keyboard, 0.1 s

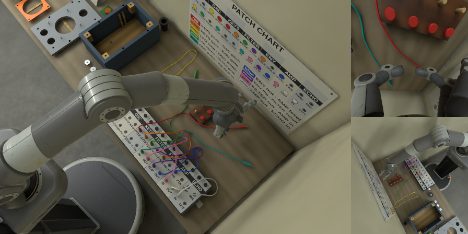R 197 1125 345, 24 97 -6, 59 -10 80, 25, tips 0 -25 158, 30 124 157, 0 23 160, -30 124 157. Base. Camera 1184, -2 95 32, 100 2 0

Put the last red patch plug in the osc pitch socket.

> d1 f1 x1
